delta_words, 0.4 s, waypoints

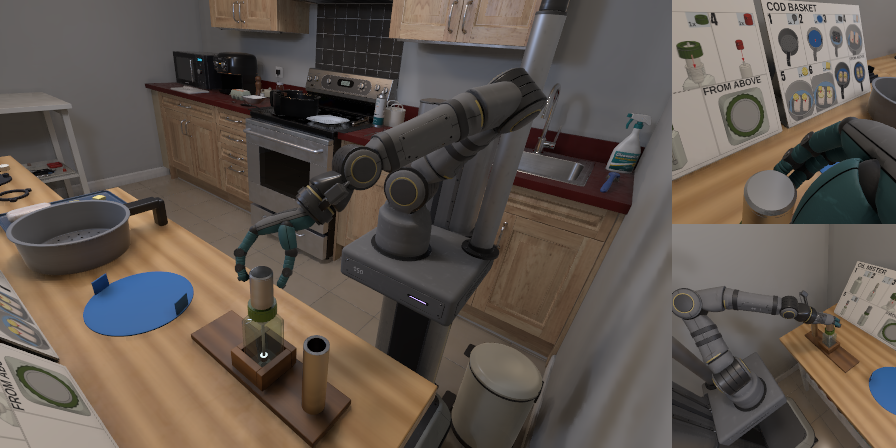R -86 311 419, -12 81 -57, -98 0 20, 46, tips 13 10 105, 18 68 105, 3 69 106. Base. Camera 500, 3 46 89, 100 -7 0

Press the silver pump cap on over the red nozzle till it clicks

R right 10 up 66 away 42 tipaway 0 close 1t500500500i500500500m500500500 B500500500
